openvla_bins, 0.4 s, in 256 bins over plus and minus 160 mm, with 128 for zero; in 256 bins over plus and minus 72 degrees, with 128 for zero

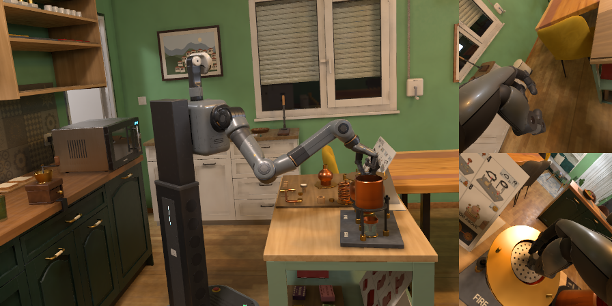R 563 82 1755, 7 98 19, 100 -5 -8, 7, tips 17 34 123, 25 58 125, 6 57 124, -14 43 56. L -9 -114 2649, 8 98 20, -81 18 -56, 17, tips 17 -23 108, 26 -69 109, 6 -44 75, -13 -40 67. Base. Camera 1464, -8 -98 -20

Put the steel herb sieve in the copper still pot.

128 135 129 128 128 128 0 128 128 128 128 128 128 128 128 128 128 128 128 128 128 128 128 128 128 45 128 128 128 128 128 128 128 128 128 128 128 128 128 128 128
